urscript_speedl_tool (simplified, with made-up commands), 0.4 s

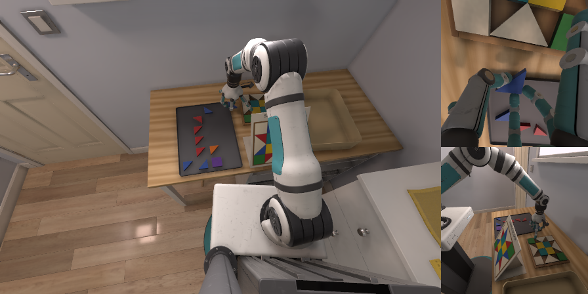R 61 763 657, 0 100 0, -64 0 -77, 26, tips 0 -20 147, 109 -36 132, 13 18 147, -13 17 146, -105 -34 136. Base. Camera 818, 0 89 46, 100 0 0

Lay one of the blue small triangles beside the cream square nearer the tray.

speedl(in_tool([0.080, -0.229, 0.008, -0.01, 0.01, 0.06]), a=5)
rq_move(218)
set_thumb([0.000, 0.000, 0.000])
set_index([0.000, 0.000, 0.000])
set_middle([0.000, 0.000, 0.000])
set_ring([0.000, 0.000, 0.000])
set_little([0.000, 0.000, 0.000])
set_base([0.000, 0.000, 0.000])
